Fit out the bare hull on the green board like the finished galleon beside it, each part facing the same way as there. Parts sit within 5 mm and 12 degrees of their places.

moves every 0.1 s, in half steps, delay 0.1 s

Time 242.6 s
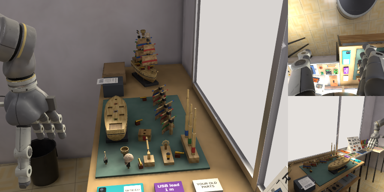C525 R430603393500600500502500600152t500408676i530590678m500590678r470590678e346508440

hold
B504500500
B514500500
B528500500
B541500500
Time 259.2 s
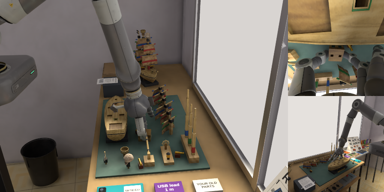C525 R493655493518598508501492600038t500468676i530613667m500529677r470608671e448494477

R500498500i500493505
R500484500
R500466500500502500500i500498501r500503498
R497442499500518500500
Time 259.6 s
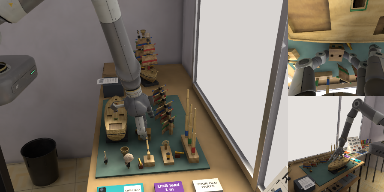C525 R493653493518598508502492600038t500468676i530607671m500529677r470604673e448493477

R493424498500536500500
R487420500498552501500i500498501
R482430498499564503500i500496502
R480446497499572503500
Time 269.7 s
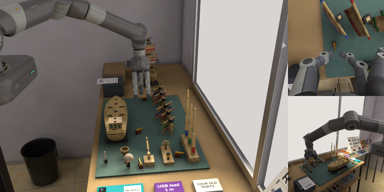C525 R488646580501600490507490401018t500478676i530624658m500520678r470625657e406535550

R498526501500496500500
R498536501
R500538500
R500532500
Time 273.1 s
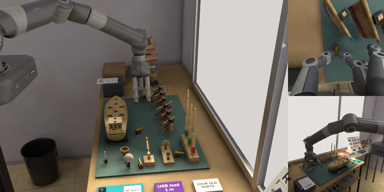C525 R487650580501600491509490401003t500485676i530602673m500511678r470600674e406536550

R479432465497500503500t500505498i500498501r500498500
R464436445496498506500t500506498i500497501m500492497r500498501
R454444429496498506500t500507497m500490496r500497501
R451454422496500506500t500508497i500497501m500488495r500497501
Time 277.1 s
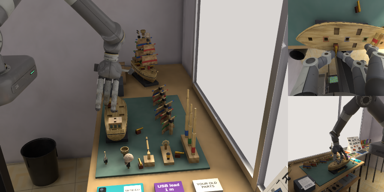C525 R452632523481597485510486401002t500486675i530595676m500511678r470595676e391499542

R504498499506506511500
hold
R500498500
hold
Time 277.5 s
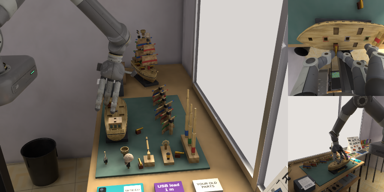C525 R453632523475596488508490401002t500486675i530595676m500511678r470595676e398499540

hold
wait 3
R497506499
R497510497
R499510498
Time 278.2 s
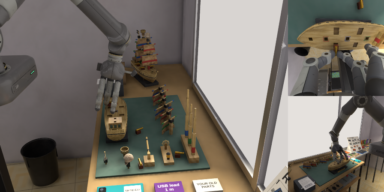C525 R452633523475596488508490401002t500486675i530595676m500511678r470595676e398499540

R502508499
R502506499
R502504499
R502504499
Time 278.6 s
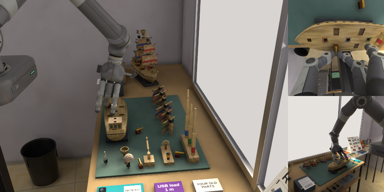C525 R453634523475596488508490401002t500486675i530595676m500511678r470595676e399500541

R500504500
hold
hold
Rt500508497m500488495
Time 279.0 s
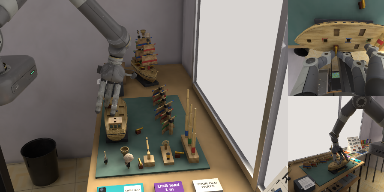C525 R453635523475596488508490401002t500486675i530595676m500511678r470595676e399501541

Rt500503499m500496498
Rt500499500m500501500
Rt500498500m500502500
Rt500496500m500503500
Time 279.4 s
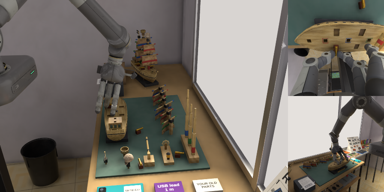C525 R453635523475596488508490401005t500485675i530595676m500513678r470595676e399501541

Rt500495500m500503500
Rt500494500i500514492m500505500r500514493
Rt500497500i500517491r500517491
Rt500499500i500517490r500517490
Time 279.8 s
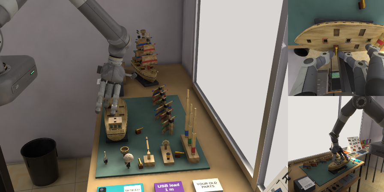C525 R453635523475596488508490401014t500480675i530601673m500517678r470602673e399501541

Ri500515490r500516489
Ri500513490r500513490
Ri500510492r500509492
Ri500506495
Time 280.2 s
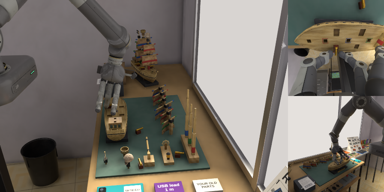C525 R453635523475596488508490401016t500479676i530622660m500518678r470621660e399501541

hold
Rr500503497
R499498498r500506495
R499484498
R501468497t500496501m500504500r500504497
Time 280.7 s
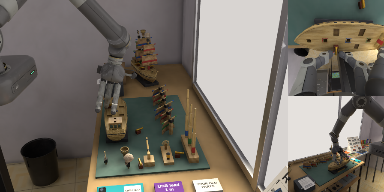C525 R453634523475596488508490401016t500479676i530625657m500518678r470622660e399500540

R509462490501500497500r500503497e489482493
R522464478501500496500t500496500e497482491
R540470456500500494500
R556476436501498491500
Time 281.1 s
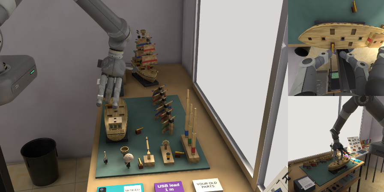C525 R456627520477597489508490401023t500476676i530625657m500522678r470624657e397496539

R566482422501498491500
R569488419501500491500
R570494420499500492500
R572498422499498492500
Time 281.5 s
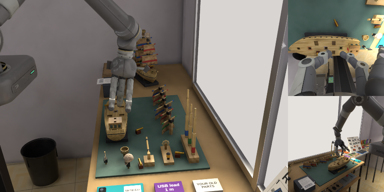C525 R473623501484598489508491401024t500475676i530625657m500522678r470625657e410494531

R573504424501498491500
R573508425500498489500
R577514429500500489500
R579520434500500489500e561532470
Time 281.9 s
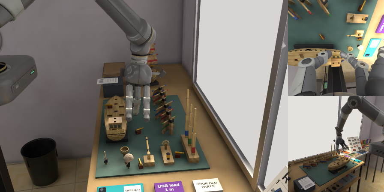C525 R490625484491599490508491401024t500475676i530625657m500522678r470625657e424497524

R581528440500498489500e561540470
R581536448500498489500e561544468
R575548459500498489500e556550472
R563558474501500491500
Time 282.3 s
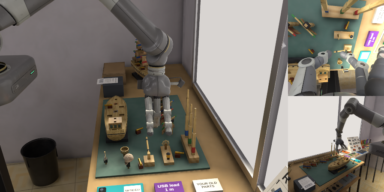C525 R507633473497600490509491401024t500475676i530625657m500522678r470625657e438507517

R538554489502500493500
R518540496500500494500
R504520501
R501506502
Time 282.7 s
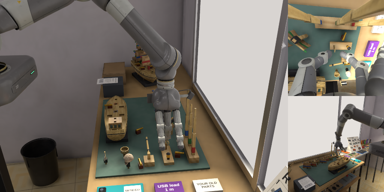C525 R513642471500600491509491401024t500475676i530625657m500522678r470625657e443514515

hold
hold
hold
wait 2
R500514500500498500500
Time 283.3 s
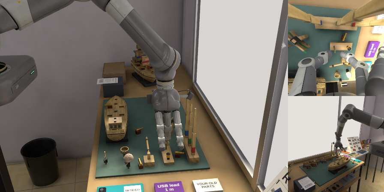C525 R513642471501600491509491401024t500475676i530625657m500522678r470625657e443514515

R498528501
R498538501
R501540502
R500532500
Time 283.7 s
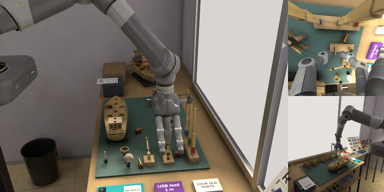C525 R513647471501600491510491401024t500475676i530625657m500522678r470625657e444517515

R500522500
R500510500
hold
hold
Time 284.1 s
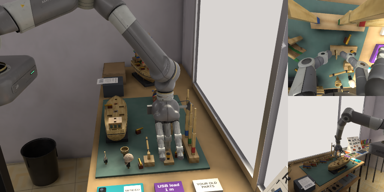C525 R513653471501600491510491401024t500475676i530625657m500522678r470625657e446521514

Rt500505500m500494500
hold
Rm500494500
Rt500505500m500494499
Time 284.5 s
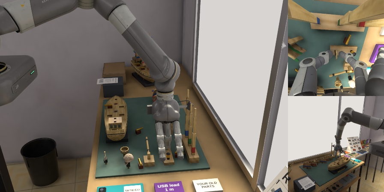C525 R513652471501600491510491401016t500479676i530625657m500518678r470625657e446521514

Rt500505500m500494499
Rm500495500
Rt500505500m500495500
Rt500500501m500499500
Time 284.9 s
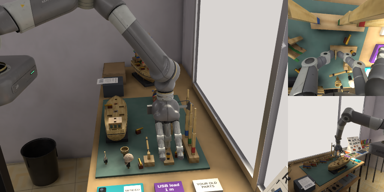C525 R513652471501600491510491401006t500483676i530625657m500512678r470625657e446521514

Rt500505498i500497502m500491496r500497502
Rt500511495i500493506m500481491r500493506
Rt500517492i500493506m500475487r500493506
Ri500492506r500492506
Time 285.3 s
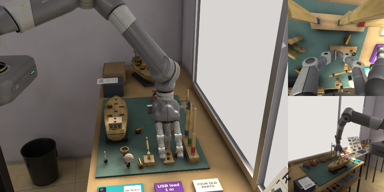C525 R513652471501600491510491401002t500485675i530619661m500510677r470619661e446521514

Rt500516493i500492506m500476488r500492506
Ri500492506r500492506
Ri500492505r500492505
Ri500492505r500492505
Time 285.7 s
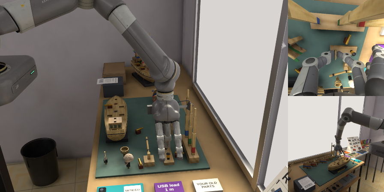C525 R513652471501600491510491401002t500485675i530610668m500510677r470610668e446521514

Ri500492505r500492505
R500494500i500492505r500492505
R500480500i500492504r500492504
R496458501i500496502
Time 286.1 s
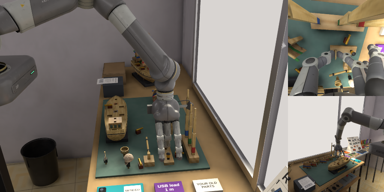C525 R513651471501600491510491401002t500485675i530600674m500510677r470600674e445519514

R492434503i500497501r500496502
R479420505i500497501r500496501
R462416513503500501500e454432514
R443422520
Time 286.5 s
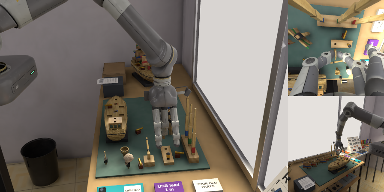C525 R510637472501600491510491401002t500485675i530596676m500510677r470595676e440510515

R430434523503500501500
R420448526
R413458531
R409468532503500501500
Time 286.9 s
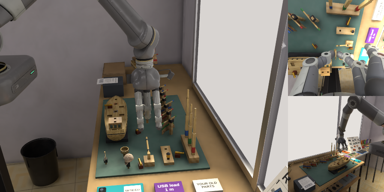C525 R494623478502600493509493401002t500485675i530595676m500510677r470594676e427494519

R406480533
R407492531501502504500e434464512
R413502531503502503500e443474512
R432512524e462482507
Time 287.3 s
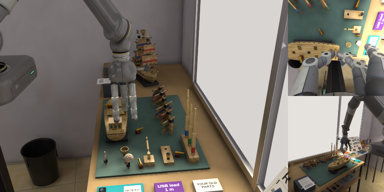C525 R473619485501600495509495401002t500485675i530595676m500510677r470594676e411483521

R456518513
R479518505
R492510503
hold
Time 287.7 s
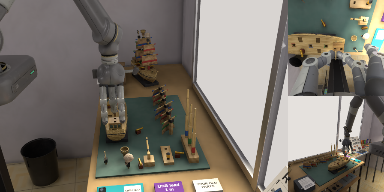C525 R465623487501600496508496400002t500485675i530595676m500510677r470594676e405481522

hold
hold
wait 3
R502504499
R502510499
